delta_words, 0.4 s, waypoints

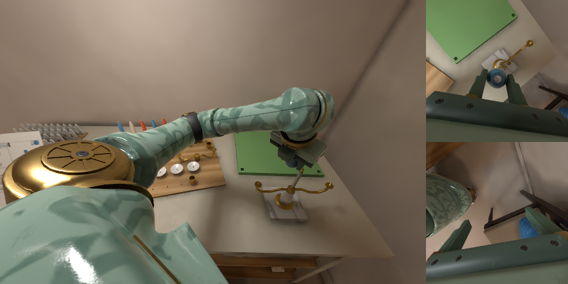R 440 618 -236, 0 100 0, 97 0 -25, 110. L 226 331 298, 32 91 25, 61 1 -79, 38. Base. Head 50 41. Camera 1390, 0 66 75, 100 0 0

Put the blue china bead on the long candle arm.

R right 0 L right 41 down 9 tipnear 3 cw 1 tipleft 4 close 5 B500500500
